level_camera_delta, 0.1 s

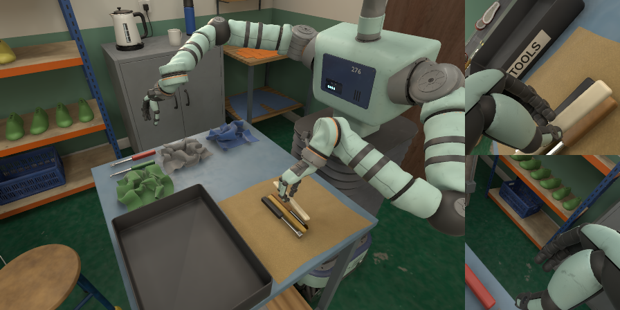R -286 443 790, -17 97 -17, -73 0 68, 38, tips 13 14 105, 18 64 105, 3 64 105. L 148 518 500, 0 100 0, 86 0 51, 7, tips 13 -28 104, 17 -46 104, 4 -48 105. Base. Camera 576, -1 60 80, 100 1 0

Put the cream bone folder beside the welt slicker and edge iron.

R500500500500500500501t500500500i500500500m500500500 L501511498500500500494t502482493i500508496m500506497 B500500500
